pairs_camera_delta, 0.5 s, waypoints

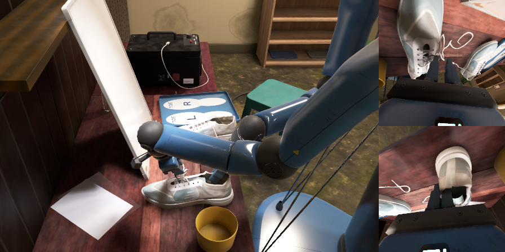R 81 162 1068, -43 70 58, -13 58 -80, 8. L -35 130 1043, 28 48 84, -17 -83 53, 19. Base. Camera 825, 1 -80 -60

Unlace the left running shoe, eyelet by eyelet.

R: position x=+0 y=+3 z=+3 rotation rx=-0.2 ry=-0.1 rz=-0.2 grip=-8 | L: position x=+12 y=-15 z=-20 | base forward=+0 left=+0 turn_left=+0.0
